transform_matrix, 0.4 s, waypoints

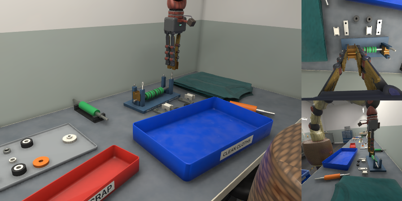R 768 -243 188, 0 0 -100, -17 98 0, 25. Base. Camera 28 470 434, 72 -58 -39, -62 -79 2
matrix: -0.985 -0.173 0.004 0.768 -0.173 0.985 0.000 -0.243 -0.004 -0.001 -1.000 0.188; gripper: 0.025
base: 0.000 0.000 0.000

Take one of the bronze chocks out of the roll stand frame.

matrix: -0.985 -0.173 0.002 0.711 -0.173 0.985 0.001 -0.220 -0.002 0.001 -1.000 0.139; gripper: 0.014
